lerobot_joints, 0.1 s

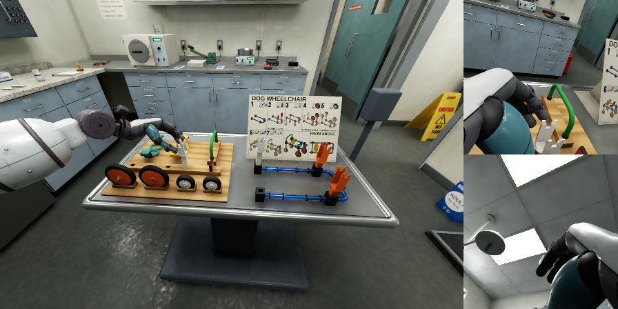R joints 49 27 45 94 141 -72 -54, 599 -557 308, 57 81 13, 0 -16 99, 50, tips 22 23 153, 30 93 155, 6 93 155. L joints 100 66 -64 102 91 -38 45, 815 251 153, 3 -71 -70, -100 -2 -2, 52, tips 22 -22 153, 34 -94 155, 9 -94 155. Torso joints 291. Base. Head 3 36. Camera 263 5 511, 81 4 -59, 5 -100 0
{"right_j1.pos": 49.5, "right_j2.pos": 26.5, "right_j3.pos": 45.2, "right_j4.pos": 94.4, "right_j5.pos": 140.9, "right_j6.pos": -71.6, "right_j7.pos": -54.5, "right_grip.pos": 42, "right_thumb_x.pos": 21.5, "right_thumb_y.pos": 22.7, "right_thumb_z.pos": 153.3, "right_index_x.pos": 29.7, "right_index_y.pos": 93.4, "right_index_z.pos": 154.7, "right_middle_x.pos": 5.9, "right_middle_y.pos": 93.4, "right_middle_z.pos": 154.5, "left_j1.pos": 99.5, "left_j2.pos": 65.8, "left_j3.pos": -64.0, "left_j4.pos": 102.1, "left_j5.pos": 91.2, "left_j6.pos": -38.1, "left_j7.pos": 45.0, "left_grip.pos": 44, "left_thumb_x.pos": 21.7, "left_thumb_y.pos": -21.6, "left_thumb_z.pos": 153.3, "left_index_x.pos": 34.0, "left_index_y.pos": -93.9, "left_index_z.pos": 154.8, "left_middle_x.pos": 9.1, "left_middle_y.pos": -94.0, "left_middle_z.pos": 154.6, "t1.pos": 290.8, "forward.pos": 0.0, "left.pos": 0.0, "turn_left.pos": 0.0, "pan.pos": 3.1, "tilt.pos": 36.0}

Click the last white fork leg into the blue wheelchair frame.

{"right_j1.pos": 49.4, "right_j2.pos": 26.5, "right_j3.pos": 45.2, "right_j4.pos": 94.4, "right_j5.pos": 140.9, "right_j6.pos": -71.6, "right_j7.pos": -54.5, "right_grip.pos": 43, "right_thumb_x.pos": 21.5, "right_thumb_y.pos": 22.7, "right_thumb_z.pos": 153.4, "right_index_x.pos": 29.7, "right_index_y.pos": 93.7, "right_index_z.pos": 154.7, "right_middle_x.pos": 5.9, "right_middle_y.pos": 93.6, "right_middle_z.pos": 154.5, "left_j1.pos": 98.7, "left_j2.pos": 64.9, "left_j3.pos": -64.5, "left_j4.pos": 102.5, "left_j5.pos": 88.7, "left_j6.pos": -36.9, "left_j7.pos": 46.8, "left_grip.pos": 34, "left_thumb_x.pos": 21.7, "left_thumb_y.pos": -29.3, "left_thumb_z.pos": 153.3, "left_index_x.pos": 34.0, "left_index_y.pos": -86.3, "left_index_z.pos": 154.8, "left_middle_x.pos": 9.1, "left_middle_y.pos": -86.9, "left_middle_z.pos": 154.6, "t1.pos": 290.8, "forward.pos": 0.0, "left.pos": -0.1, "turn_left.pos": 0.0, "pan.pos": 2.9, "tilt.pos": 36.1}
